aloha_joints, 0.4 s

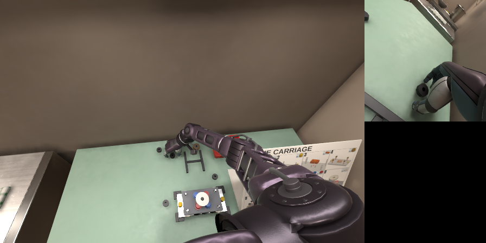R joints 33 29 -53 52 91 -48 -80, 478 -158 14, 0 0 -100, 32 95 0, 30, tips 13 9 104, 13 67 105, 5 37 63, -8 33 55, -18 32 50. Torso joints 864. Base. Camera 119 -36 759, 56 -27 -78, -44 -90 0
[0.573, 0.506, -0.918, 0.900, 1.583, -0.844, -1.390, 0.37, 0.013, 0.009, 0.104, 0.013, 0.067, 0.105, 0.005, 0.037, 0.063, -0.008, 0.033, 0.055, -0.018, 0.032, 0.050, 0.864, 0.000, 0.000, 0.000]

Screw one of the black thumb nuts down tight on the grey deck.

[0.574, 0.506, -0.918, 0.900, 1.583, -0.844, -1.389, 0.25, 0.013, 0.016, 0.104, 0.013, 0.060, 0.105, 0.005, 0.037, 0.063, -0.008, 0.033, 0.055, -0.018, 0.032, 0.050, 0.864, 0.000, 0.000, 0.000]
